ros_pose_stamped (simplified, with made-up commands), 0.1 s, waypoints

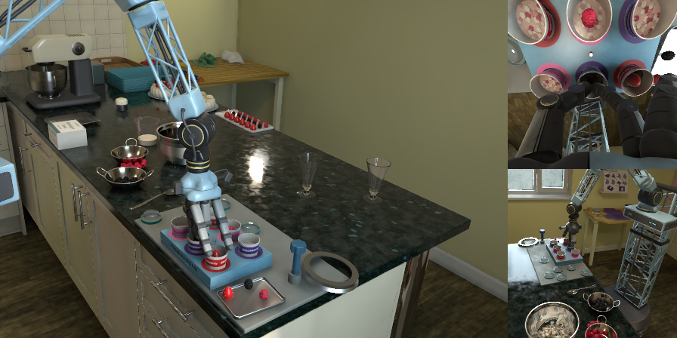R 571 -230 106, -2 -3 -100, -34 -94 4, 0, tips 0 -13 176, 30 117 164, 0 7 179, -30 118 163. Camera -228 -998 782, 73 55 -41, 61 -79 5
pose: {position: {x: 0.5712, y: -0.2303, z: 0.1064}, orientation: {x: 0.985, y: -0.170, z: -0.009, w: 0.017}}
gripper: {position: 0.0000}
thumb: {thumb_x: 0.0000, thumb_y: -0.0128, thumb_z: 0.1757}
index: {index_x: 0.0303, index_y: 0.1168, index_z: 0.1638}
middle: {middle_x: 0.0000, middle_y: 0.0075, middle_z: 0.1786}
ring: {ring_x: -0.0303, ring_y: 0.1177, ring_z: 0.1631}

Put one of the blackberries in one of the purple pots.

pose: {position: {x: 0.5711, y: -0.2296, z: 0.1218}, orientation: {x: 0.985, y: -0.174, z: -0.010, w: 0.017}}
thumb: {thumb_x: 0.0000, thumb_y: -0.0119, thumb_z: 0.1759}
index: {index_x: 0.0303, index_y: 0.1204, index_z: 0.1608}
middle: {middle_x: 0.0000, middle_y: 0.0040, middle_z: 0.1775}
ring: {ring_x: -0.0303, ring_y: 0.1204, ring_z: 0.1605}
